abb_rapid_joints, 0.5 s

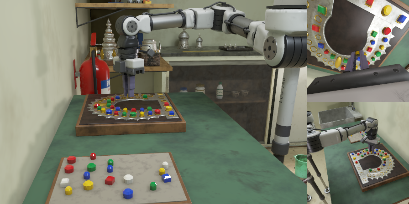R joints 88 101 -92 107 101 -85 -14, 638 -274 98, 0 0 -100, -53 85 0, 13. Torso joints 595. Base. Camera 743 753 364, -17 -94 -28, -98 18 1
MoveAbsJ [88.3,101.5,-91.8,106.8,100.7,-85.0,-14.3], vmax, fine, tool0;
g_MoveTo 12.5;
Set_torso [595.0];
Set_base [0.0,0.0,0.0];

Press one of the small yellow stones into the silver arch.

MoveAbsJ [88.4,99.3,-93.8,88.6,99.0,-86.9,-31.7], vmax, fine, tool0;
g_MoveTo 0.0;
Set_torso [596.0];
Set_base [-0.1,-0.1,0.0];
